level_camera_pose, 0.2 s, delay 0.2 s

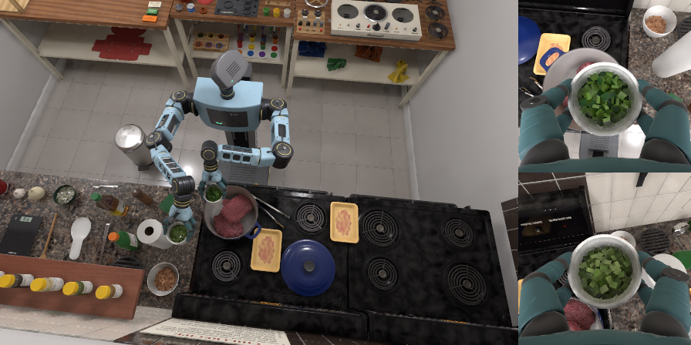R -331 1137 185, -20 71 -68, -96 0 28, 78, tips 19 -47 131, 19 48 131, -19 46 131, -19 -45 131. L -211 1199 369, -1 82 -57, -100 0 2, 76, tips 19 47 131, 19 -45 131, -19 -45 131, -19 45 131. Base. Camera 1490, -1 93 37, 100 1 0
R417784296480571432404500528078t500500500i500500500m500500500r500500500 L447800342499582443400500502076t500500500i500500500m500500500r500500500 B500500500

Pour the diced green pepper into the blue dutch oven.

R418784297480571432404500528064t500531495i501455491m501455489r501544489 L448799343499582443400500502061t499471496i502544490m502545489r502455489
